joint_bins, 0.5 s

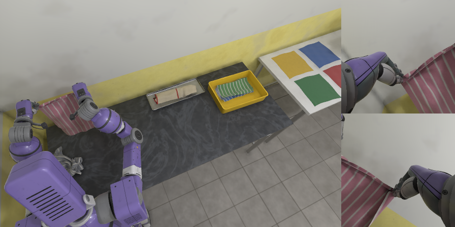R joints 96 18 -27 100 21 -87 26, 642 -106 498, 61 7 -79, 78 10 62, 0, tips 16 39 125, 22 48 125, 3 47 125, -13 47 121. L joints 93 12 -21 102 9 -94 23, 637 125 496, 62 0 -79, -79 -1 -62, 0, tips 17 -40 125, 24 -53 126, 4 -49 125, -13 -47 122. Torso joints 461. Base. Camera -82 -331 1308, 45 -18 -87, -37 -93 0

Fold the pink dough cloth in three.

123 136 147 116 183 152 88 1 128 128 128 128 128 128 128 128 128 128 128 128 129 127 127 127 127 128 128 0 128 128 128 128 128 128 128 128 128 128 128 128 128 128 128 128
